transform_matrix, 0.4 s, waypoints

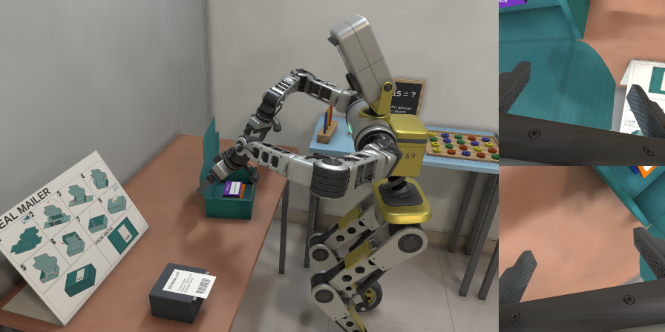R 467 -132 902, 39 -1 -92, 50 84 20, 110. L 561 201 922, 59 -30 -75, 43 90 -2, 109. Base. Camera 337 1300 1565, 8 -88 -47, -100 -10 0
right matrix: -0.773 0.503 0.386 0.467 0.540 0.841 -0.013 -0.132 -0.331 0.199 -0.922 0.902; gripper: 0.110
left matrix: -0.684 0.431 0.588 0.561 0.312 0.902 -0.299 0.201 -0.660 -0.021 -0.751 0.922; gripper: 0.109
base: 0.000 0.000 0.000

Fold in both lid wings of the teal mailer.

right matrix: -0.841 0.221 0.494 0.501 0.288 0.955 0.063 -0.121 -0.458 0.196 -0.867 0.908
left matrix: -0.617 0.492 0.615 0.581 0.348 0.871 -0.347 0.191 -0.706 -0.001 -0.708 0.924
